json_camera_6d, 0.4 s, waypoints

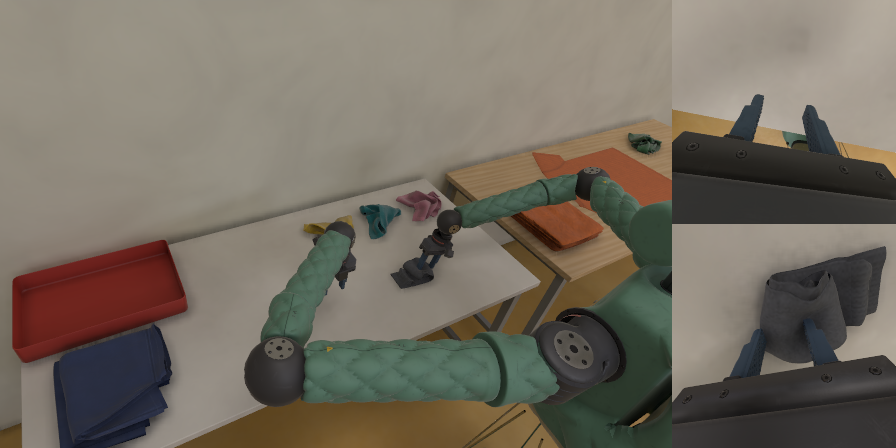R 340 156 1667, -28 78 55, -88 2 -48, 48. L -8 194 1348, -9 76 64, 87 -26 42, 50. Base. Camera 1990, 9 -76 -65
{"right": {"position": [0.340, 0.156, 1.667], "rotation": [0.387, 0.622, -0.681, -0.877, 0.021, -0.480], "gripper": 0.048}, "left": {"position": [-0.008, 0.194, 1.348], "rotation": [-0.484, -0.598, 0.639, 0.871, -0.256, 0.420], "gripper": 0.050}, "base": [0.000, 0.000, 0.000]}

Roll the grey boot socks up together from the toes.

{"right": {"position": [0.337, 0.161, 1.671], "rotation": [0.387, 0.624, -0.679, -0.866, -0.007, -0.499], "gripper": 0.040}, "left": {"position": [-0.008, 0.194, 1.348], "rotation": [-0.484, -0.597, 0.639, 0.871, -0.256, 0.420], "gripper": 0.050}, "base": [0.000, 0.000, 0.000]}
